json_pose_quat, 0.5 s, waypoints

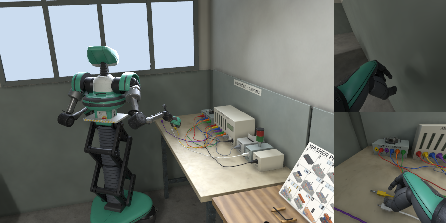R 302 -434 43, 51 28 -81, 48 -88 0, 14, tips 15 26 124, 15 67 125, 7 43 74, -10 40 66, -22 39 60. L 282 364 100, 57 15 -81, 27 -96 2, 13, tips 15 -27 125, 15 -66 125, 6 -43 74, -10 -40 66, -22 -39 60. Base. Camera -1747 -1132 850, 89 33 -30, 33 -94 -5
{"right": {"position": [0.302, -0.434, 0.043], "rotation": [0.076, -0.922, -0.238, -0.296], "gripper": 0.014, "thumb": [0.015, 0.026, 0.124], "index": [0.015, 0.067, 0.125], "middle": [0.007, 0.043, 0.074], "ring": [-0.010, 0.040, 0.066], "little": [-0.022, 0.039, 0.060]}, "left": {"position": [0.282, 0.364, 0.100], "rotation": [0.035, -0.941, -0.132, -0.310], "gripper": 0.013, "thumb": [0.015, -0.027, 0.125], "index": [0.015, -0.066, 0.125], "middle": [0.006, -0.043, 0.074], "ring": [-0.010, -0.040, 0.066], "little": [-0.022, -0.039, 0.060]}, "base": [0.000, 0.000, 0.000]}

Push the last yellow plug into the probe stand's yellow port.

{"right": {"position": [0.322, -0.430, 0.025], "rotation": [0.082, -0.917, -0.257, -0.295], "gripper": 0.013, "thumb": [0.015, 0.027, 0.124], "middle": [0.006, 0.043, 0.074], "ring": [-0.010, 0.040, 0.065], "little": [-0.021, 0.039, 0.060]}, "left": {"position": [0.282, 0.365, 0.100], "rotation": [0.032, -0.942, -0.133, -0.307], "gripper": 0.012, "thumb": [0.015, -0.027, 0.124], "ring": [-0.010, -0.040, 0.065], "little": [-0.021, -0.039, 0.059]}}
